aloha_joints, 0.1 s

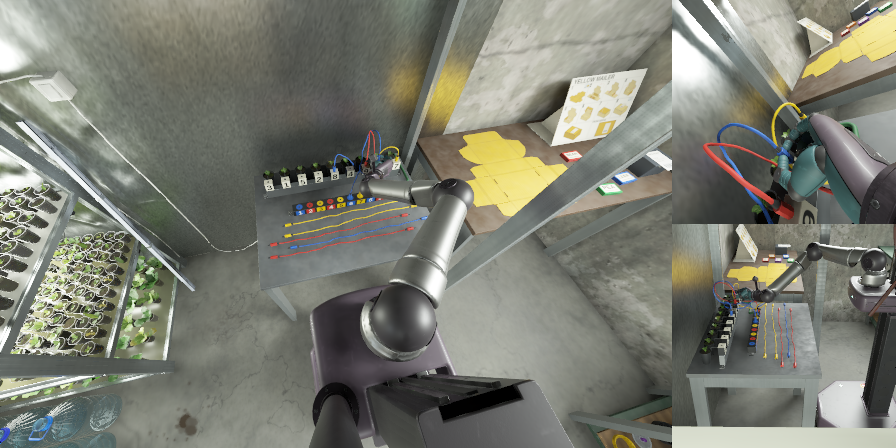R joints 44 94 53 72 5 -62 24, 768 -226 117, 96 1 -29, 1 -100 0, 0, tips 18 35 106, 18 56 109, 6 45 63, -10 43 56, -22 42 51. Torso joints 740. Base. Head -12 58. Camera 10 137 851, 52 -11 -85, -21 -98 0
[0.765, 1.632, 0.917, 1.265, 0.083, -1.075, 0.424, 0.00, 0.018, 0.035, 0.106, 0.018, 0.056, 0.109, 0.006, 0.045, 0.063, -0.010, 0.043, 0.056, -0.022, 0.042, 0.051, 0.740, 0.000, 0.000, 0.000, -0.217, 1.013]

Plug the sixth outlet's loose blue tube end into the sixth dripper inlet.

[0.780, 1.621, 0.915, 1.276, 0.081, -1.068, 0.426, 0.00, 0.022, 0.062, 0.085, 0.026, 0.027, 0.084, 0.006, 0.045, 0.063, -0.010, 0.042, 0.057, -0.022, 0.042, 0.051, 0.740, 0.000, 0.000, 0.000, -0.216, 1.013]
